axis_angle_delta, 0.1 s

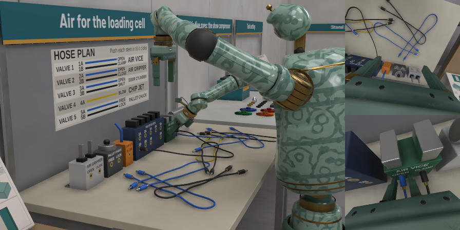R 697 -262 51, 66 0 -76, 0 -100 -1, 28. L 518 218 360, 0 0 -100, 0 100 0, 110. Base. Camera -87 1547 532, 39 -90 -20, -92 -40 0

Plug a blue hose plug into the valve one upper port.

right position: 0.0 0.0 0.1; rotation: -0.13 -0.98 -0.13 0.4
left position: -0.1 0.0 0.1; rotation: 0.06 -1.00 0.06 0.1
